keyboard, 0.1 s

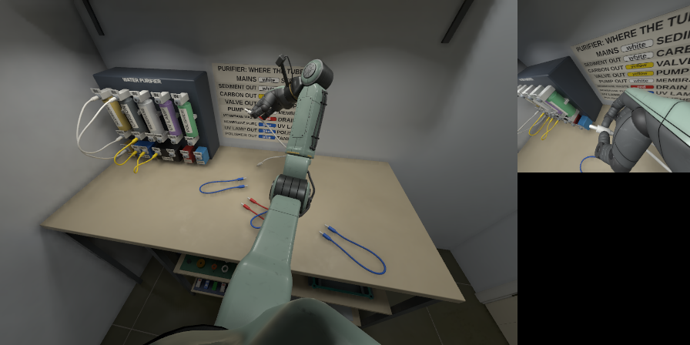R -32 302 632, -79 58 -20, -3 29 96, 0, tips 21 42 128, 25 66 130, 8 55 75, -13 52 67. Base. Head -53 43. Camera 626, 0 68 73, 100 0 0

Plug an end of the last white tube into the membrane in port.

> a22 r17 s1 k3 e2 j2
